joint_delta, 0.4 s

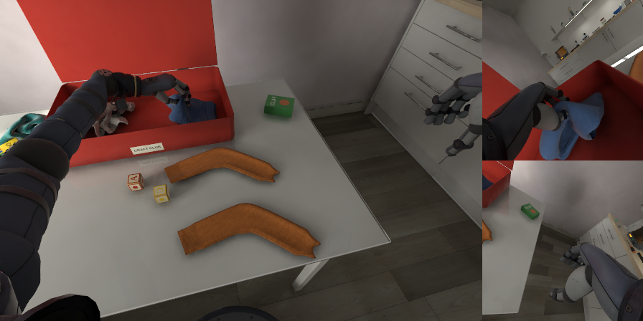R joints 105 69 -81 123 -101 82 -131, 483 -264 263, 0 0 -100, 100 10 0, 60, tips 15 9 125, 21 84 125, 4 84 125, -13 84 122, -28 87 109. L joints 61 41 -46 39 127 -66 -84, 700 329 78, 30 -45 -84, -47 70 -54, 0, tips 16 -47 121, 31 -58 125, 3 -61 126, -13 -52 121, -27 -54 109. Torso joints 567. Base. Head 12 50. Camera 125 16 534, 63 13 -77, 21 -98 0

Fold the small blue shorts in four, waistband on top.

R500501500501500500500501t500500500i500500500m500500500r500500500l500499500 L511510476517522510511500t505469480i489520490m501514493r500500500l500500500 B500500500
